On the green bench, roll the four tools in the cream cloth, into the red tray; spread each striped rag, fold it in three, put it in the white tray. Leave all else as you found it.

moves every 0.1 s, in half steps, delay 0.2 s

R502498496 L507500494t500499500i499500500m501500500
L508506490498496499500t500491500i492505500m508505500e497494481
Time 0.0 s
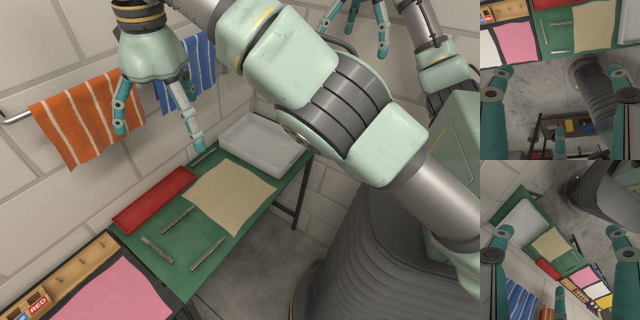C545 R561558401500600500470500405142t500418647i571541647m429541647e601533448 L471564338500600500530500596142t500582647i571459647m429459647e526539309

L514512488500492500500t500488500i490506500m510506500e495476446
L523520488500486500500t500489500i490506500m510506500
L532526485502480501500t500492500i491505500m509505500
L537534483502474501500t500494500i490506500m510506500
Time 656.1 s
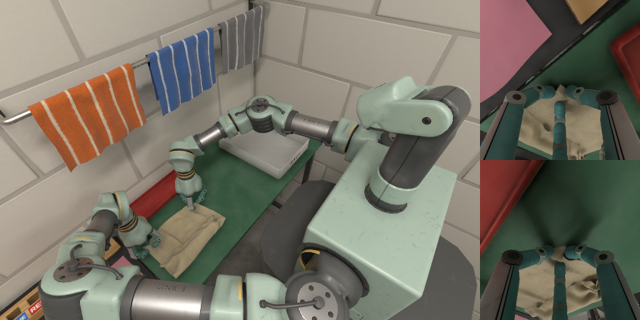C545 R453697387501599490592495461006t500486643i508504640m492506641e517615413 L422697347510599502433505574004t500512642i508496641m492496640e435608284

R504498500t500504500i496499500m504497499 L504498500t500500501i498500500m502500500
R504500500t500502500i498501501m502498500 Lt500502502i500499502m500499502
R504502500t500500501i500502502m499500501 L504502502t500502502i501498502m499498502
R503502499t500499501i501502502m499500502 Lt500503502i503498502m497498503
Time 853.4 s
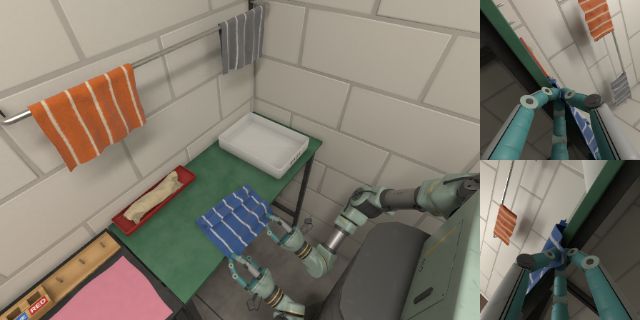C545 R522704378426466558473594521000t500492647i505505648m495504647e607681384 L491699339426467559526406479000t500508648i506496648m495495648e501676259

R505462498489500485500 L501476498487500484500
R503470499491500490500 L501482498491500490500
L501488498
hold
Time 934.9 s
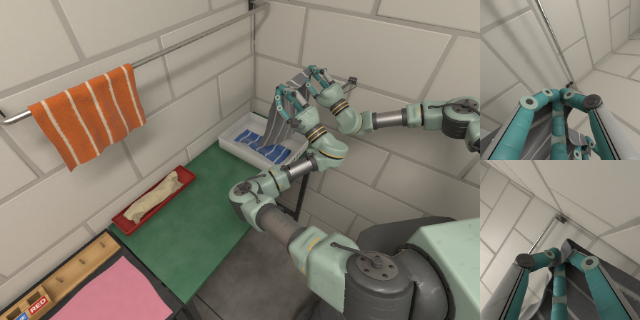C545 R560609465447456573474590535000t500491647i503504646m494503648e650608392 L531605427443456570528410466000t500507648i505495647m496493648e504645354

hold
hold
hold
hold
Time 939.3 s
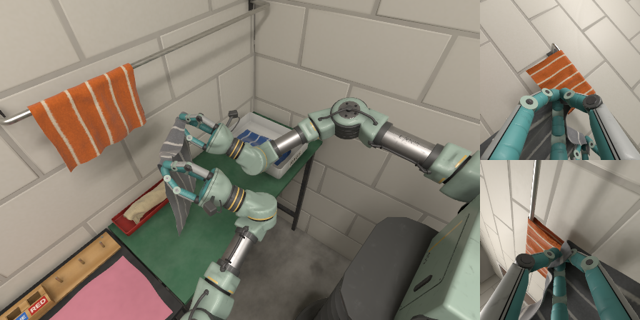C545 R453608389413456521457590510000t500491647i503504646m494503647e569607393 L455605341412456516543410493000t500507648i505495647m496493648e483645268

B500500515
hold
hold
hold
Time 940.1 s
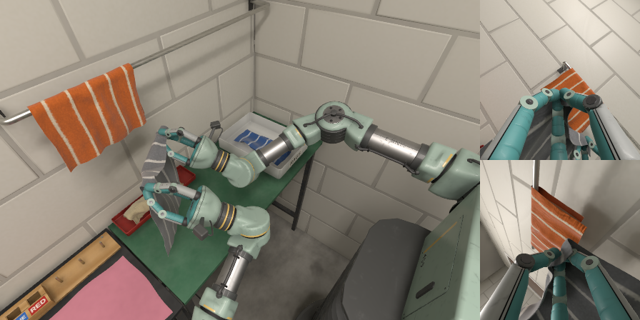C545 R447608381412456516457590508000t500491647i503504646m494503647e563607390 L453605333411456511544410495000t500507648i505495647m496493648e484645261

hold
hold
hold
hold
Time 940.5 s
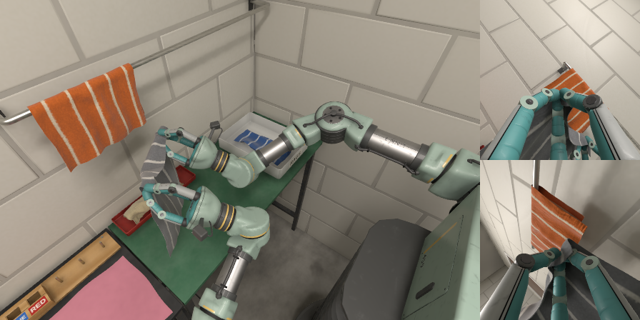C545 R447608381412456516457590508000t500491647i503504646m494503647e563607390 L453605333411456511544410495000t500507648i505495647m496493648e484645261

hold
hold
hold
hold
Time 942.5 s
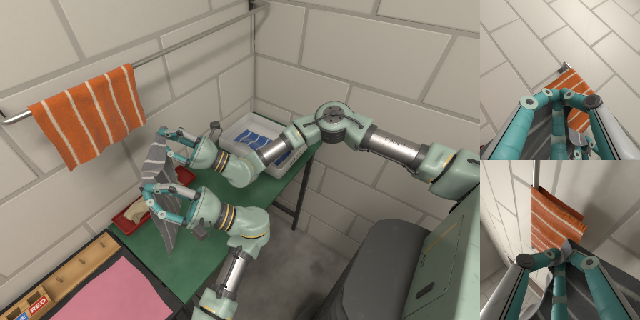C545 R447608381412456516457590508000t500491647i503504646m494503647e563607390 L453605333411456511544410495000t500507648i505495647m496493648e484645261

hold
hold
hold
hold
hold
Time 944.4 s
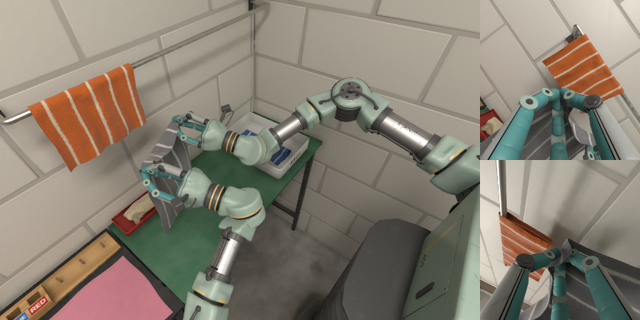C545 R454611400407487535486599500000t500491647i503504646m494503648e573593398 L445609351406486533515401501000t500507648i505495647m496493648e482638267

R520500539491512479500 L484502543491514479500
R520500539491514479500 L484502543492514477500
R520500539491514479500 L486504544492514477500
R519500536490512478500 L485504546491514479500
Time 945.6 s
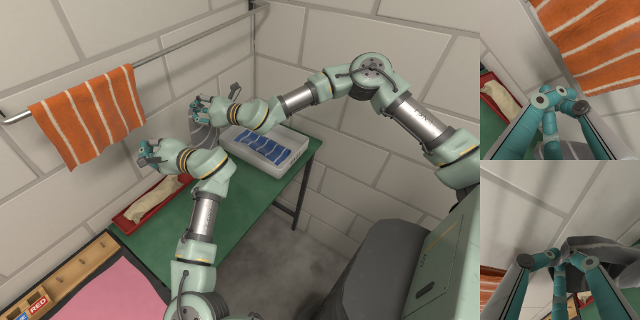C545 R464614421420526553521596483000t500491647i503504646m494503648e579578398 L436613376419527553479404517023t500484635i500518639m525494632e482621278

R513500521493510486500 L492500536495510485500
R512500514496506490500 L494498524496508490500t500507503
R508496508 L499498513
R506498502499502497500 L500498504499502497500m483503507
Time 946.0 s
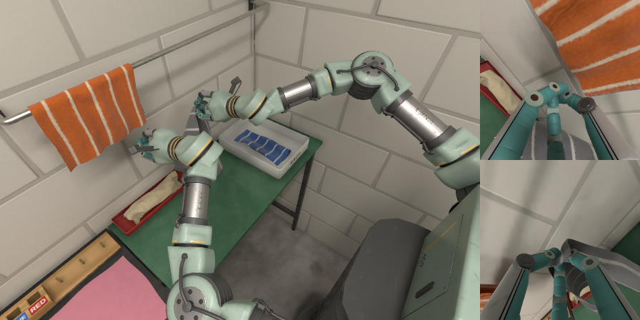C545 R466615425426536556528593478000t500491647i503504646m494503648e579577397 L434614383426536556471407522005t500498644i510511645m513495639e484617283

L503498499i494488501m483502507
hold
hold
Li494489501
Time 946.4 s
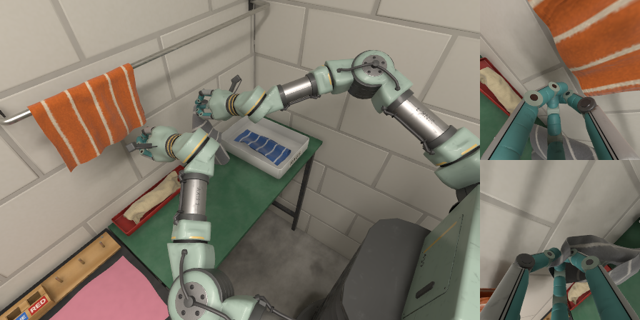C545 R466615426427537557529593477000t500491647i503504646m494503648e579577397 L434615384427537557470407523004t500499644i511511646m512495639e484616284

hold
R502498496 L502498496m484502507
L500500496t500505502i494490501m484502507
Lm484502507
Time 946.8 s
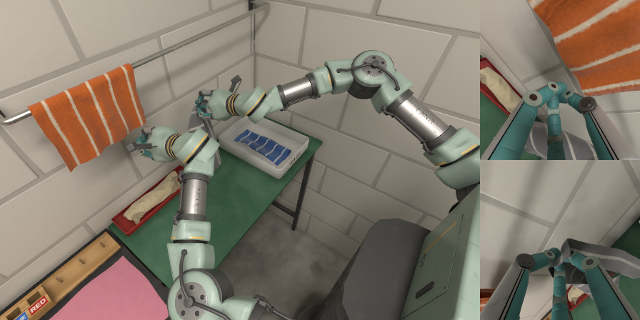C545 R466616426427537557529593477000t500491647i503504646m494503648e579577397 L433615384427537557470407523003t500500645i511510646m511494639e484616284

L502498496
hold
hold
Lm486502506
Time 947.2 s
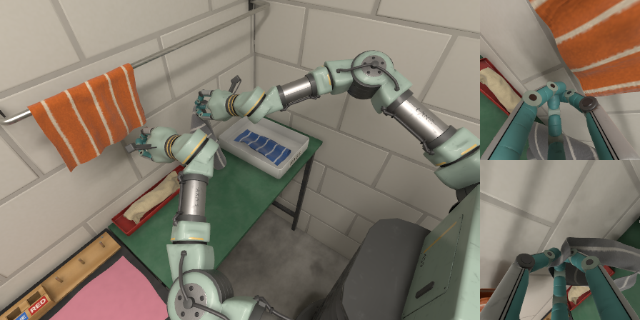C545 R466616426427537557529593477000t500491647i503504646m494503648e579577397 L433615383427537557470407523002t500501646i512508647m509494640e484616284

Lt500501500i492493499m488503505
Lt500499500i490494498m490504504
Li489494498m491504504
hold
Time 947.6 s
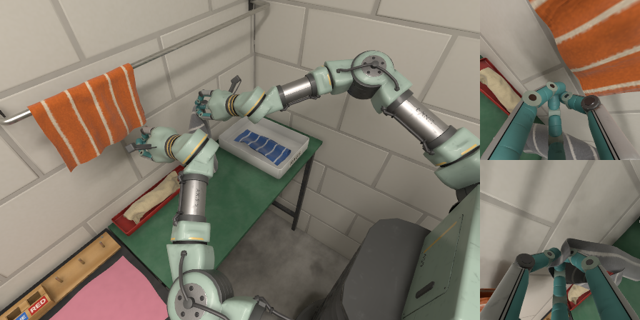C545 R466616426427537557529593477000t500491647i503504646m494503648e579577397 L433615383427537557470407523001t500502645i512508647m508494640e484616284

Lt500501500i490494498m490504504
hold
hold
hold
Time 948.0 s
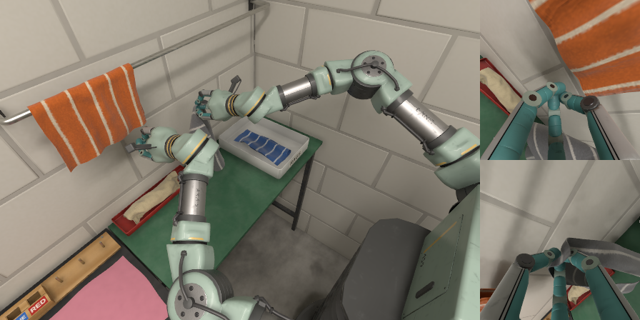C545 R466616426427537557529593477000t500491647i503504646m494503648e579577397 L433615383427537557470407523001t500502645i512508647m508494640e484616284

Lt500500499i489495498m491504504
hold
hold
hold
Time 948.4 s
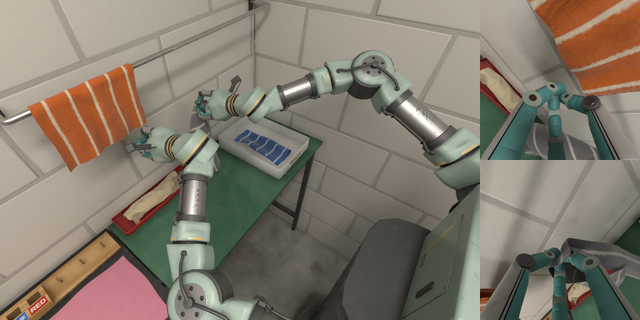C545 R466616426427537557529593477000t500491647i503504646m494503648e579577397 L433615383427537557470407523002t500502645i511508647m508494640e484616284

Lt500500501m491503504
hold
hold
Lt500501500i490494498m490503504
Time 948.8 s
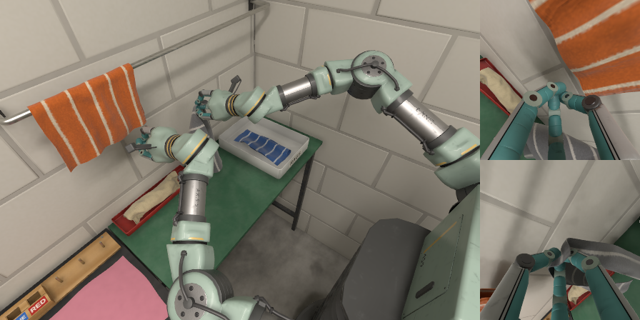C545 R466616426427537557529593477000t500491647i503504646m494503648e579577397 L433615383427537557470407523002t500502645i511508647m508494640e484616284

Lm490502504
hold
Li489494498m491503504
hold
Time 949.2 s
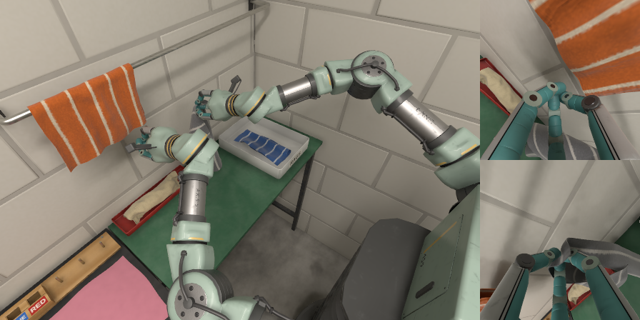C545 R466616426427537557529593477000t500491647i503504646m494503648e579577397 L433615383427537557470407523001t500502645i511508647m508494640e484616284

hold
hold
hold
Lm491502504
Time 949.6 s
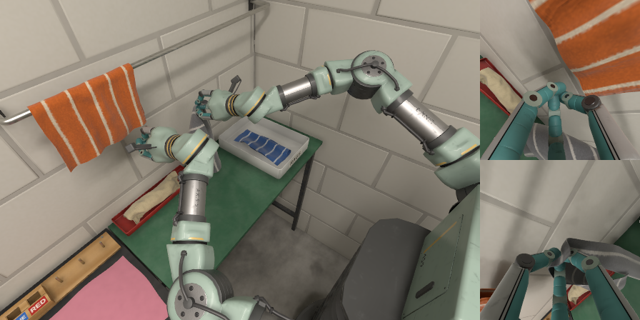C545 R466616426427537557529593477000t500491647i503504646m494503648e579577397 L433615383427537557470407523001t500502645i511508647m508494640e484616284

hold
hold
hold
hold
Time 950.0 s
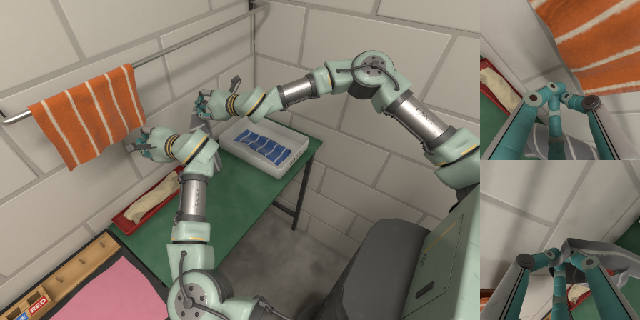C545 R466616426427537557529593477000t500491647i503504646m494503648e579577397 L433615383427537557470407523001t500502645i511508647m508494640e484616284

hold
hold
hold
hold
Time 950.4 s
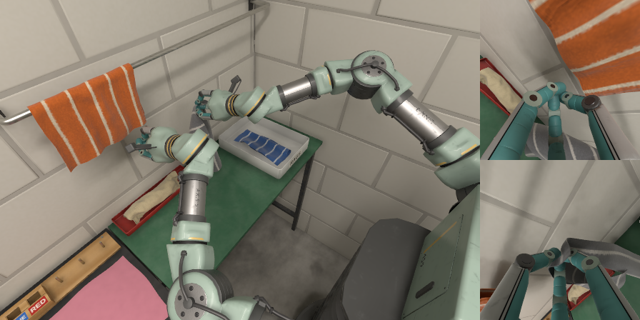C545 R466616426427537557529593477000t500491647i503504646m494503648e579577397 L433615383427537557470407523001t500502645i511508647m508494640e484616284

hold
hold
Lt500502500
hold
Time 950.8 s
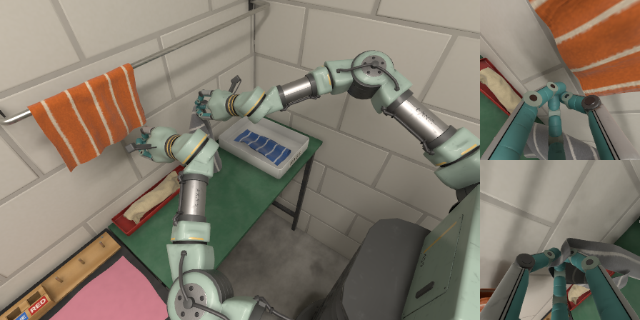C545 R466616426427537557529593477000t500491647i503504646m494503648e579577397 L433615383427537557470407523001t500502645i511508647m508494640e484616284

Lm491501504
hold
hold
hold
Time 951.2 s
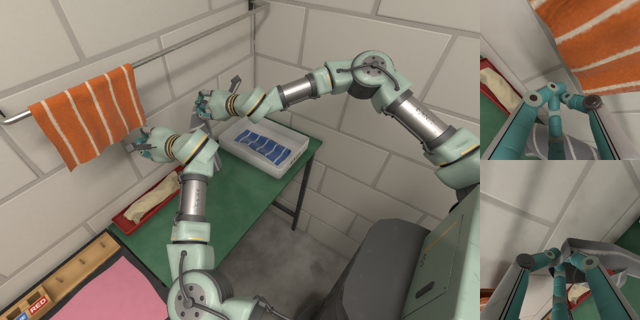C545 R466616426427537557529593477000t500491647i503504646m494503648e579577397 L433615383427537557470407523002t500503644i511508647m508494639e484616284

hold
hold
hold
hold
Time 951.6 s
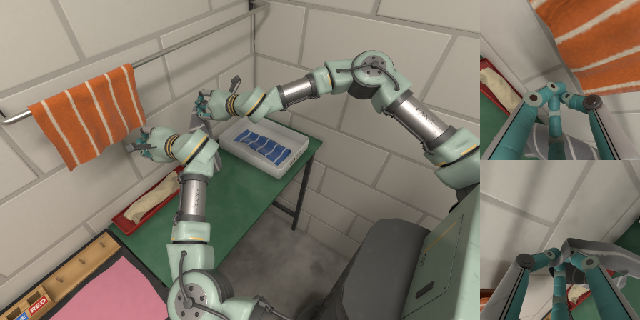C545 R466616426427537557529593477000t500491647i503504646m494503648e579577397 L433615383427537557470407523002t500503644i511508647m508494639e484616284

hold
Li490494498
Lt500502501
hold
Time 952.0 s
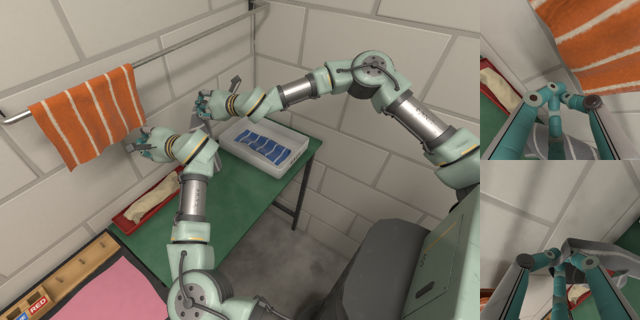C545 R466616426427537557529593477000t500491647i503504646m494503648e579577397 L433615383427537557470407523002t500503644i511508647m508494639e484616284

hold
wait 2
R505494498499498497500 L510502491501502498500i492498498m494496504
R509488495499496497500 L519506482504504495500t500508502i496496499m490493505
R511482494497494497500 L532514470508508492500t500523503i509489501m477486507
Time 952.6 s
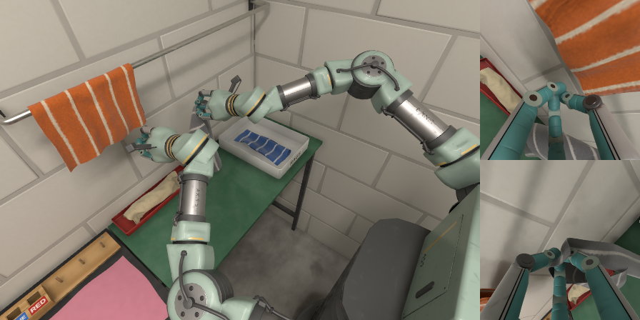C545 R466616426427537557529593477000t500491647i503504646m494503648e579577397 L433615383427537557470407523002t500503645i511509647m508494639e484616283

R513478490498492495500 L540518461511510489500t500533503i522481501m466481505
R515472489496490494500 L550524454514512488500t500533502i525479501m467487503
R518470488497490492500 L551530450515514485500t500520500i517482500m477494501
R521472487495490491500 L551530452515514485500t500508499i507488499m488501500
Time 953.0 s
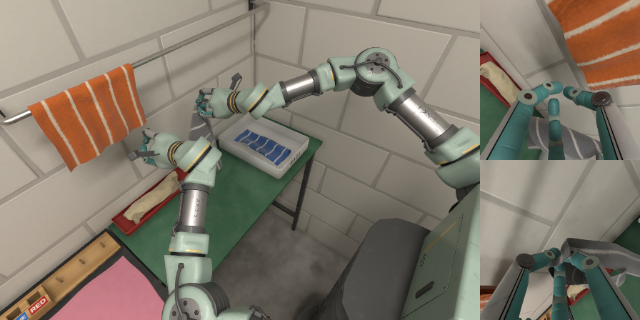C545 R467613425425540553533591477000t500491647i503504646m494503648e581574397 L439618378432538563466408519045t500532648i527494648m479477646e481621275

R519472486495488491500 L548528457515514485500
R519474486494488493500 L541528465514514482500i500497500m498502500
R520474489494488493500 L533526473512514481500t500499500i500498500m500502500
R521476487494490493500 L529524478513514479500
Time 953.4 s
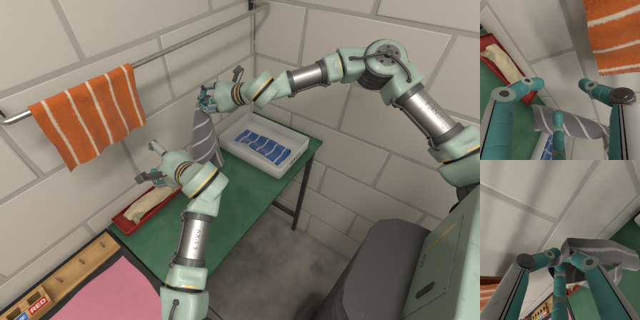C545 R470609423424545548538589477000t500491647i503504646m494503648e585570398 L447623371440538571460409514062t500540647i534483647m467478646e479628263

R521480487495488491500 L527524481511512479500t500499500
R521482485497488492500 L526524480511510479500t500499500m500501500
R521484485499486493500 L525522482511510479500
R522484483498488495500 L524524484511512479500i499500500m500501500
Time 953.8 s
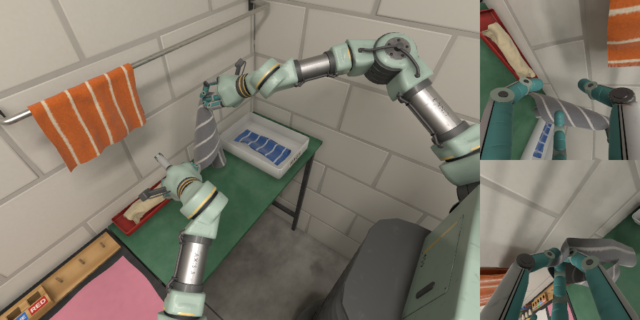C545 R473605421424550541544587477000t500491647i503504646m494503648e589567399 L452628368450539578450414511062t500539647i534482647m467479646e479632256

R522484483498488495500 L525522487511512479500t500499500
R524486484498488495500e516494504 L525524487509512478500
R524488484499486493500 L524522489509510478500
R524488484499486493500 L526524489509510478500
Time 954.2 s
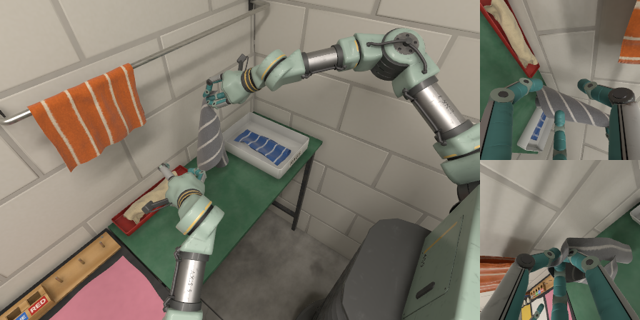C545 R476603418422553535548585479000t500492647i503504646m494503648e593566400 L456633365461539583440420509061t500538647i533481647m467480646e479636250

R521486485499486493500 L524522490511510479500
R522486483498486495500 L525522493512512477500
R522488483498486495500 L522520494512512477500
R525488482498488495500 L522520494511512479500
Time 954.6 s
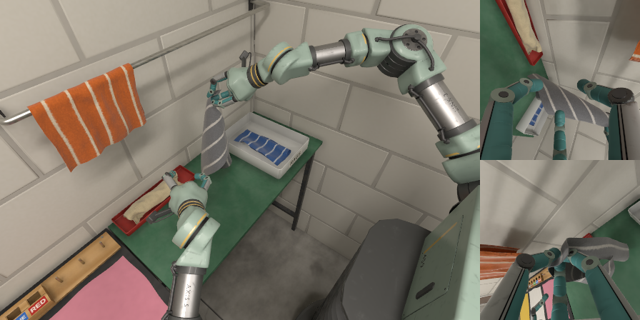C545 R480602415422556528553583483000t500492647i503504646m494503648e597565402 L460637364471539587431428509060t500538647i533481647m467480646e480639246

R524490484499488493500 L523520497511510479500
R523488481499488493500 L522520499511510479500
R523490481499486493500 L522520500511510479500
R523490481498486495500 L519520501511512479500
